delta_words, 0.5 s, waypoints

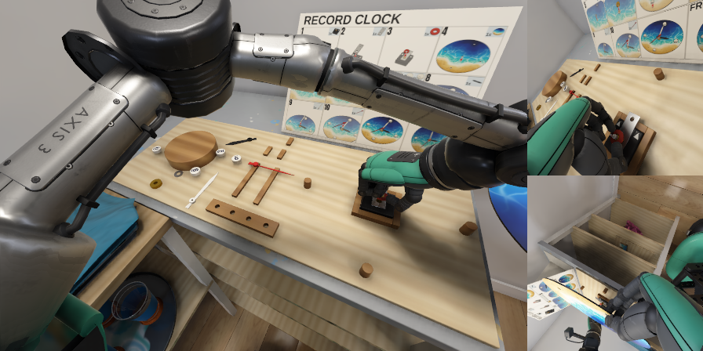R 500 229 7, -63 -24 74, -9 97 24, 0, tips 16 39 124, 23 51 126, 4 52 124, -12 49 121, -27 59 109. L 186 332 247, 0 100 0, 55 0 -84, 8, tips 17 -31 106, 18 -63 108, 6 -44 67, -10 -41 60, -21 -40 54. Base. Head 23 32. Camera 368, -7 71 70, 100 10 0

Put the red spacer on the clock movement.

R right 0 tipaway 0t503534482i496482491m500498499r501496498l500500500 L left 2 down 1 close 3t500498499i500503499m500500500r500500500l501500500 B500500500
